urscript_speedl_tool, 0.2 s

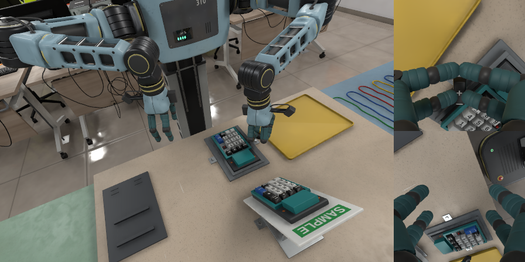R -146 408 425, 0 100 0, 4 0 100, 70, tips 19 -43 131, 19 43 131, -19 43 131, -19 -43 131. L 146 496 427, 16 98 -7, -45 1 -89, 0, tips 19 6 108, 19 -7 108, -19 -10 110, -19 10 109. Base. Camera 543, -9 72 69, 99 13 0

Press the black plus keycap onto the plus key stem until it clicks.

speedl(in_tool([0.000, 0.000, 0.000, 0.00, 0.00, 0.00]), a=5) # right
rq_move(95) # right
set_thumb([0.000, 0.000, 0.000]) # right
set_index([0.000, 0.000, 0.000]) # right
set_middle([0.000, 0.000, 0.000]) # right
set_ring([0.000, 0.000, 0.000]) # right
speedl(in_tool([-0.106, 0.120, -0.022, -0.16, 0.00, 0.92]), a=5) # left
rq_move(255) # left
set_thumb([0.000, 0.000, 0.000]) # left
set_index([0.000, 0.000, 0.000]) # left
set_middle([0.000, 0.000, 0.000]) # left
set_ring([0.000, 0.000, 0.000]) # left
set_base([0.000, 0.000, 0.00])
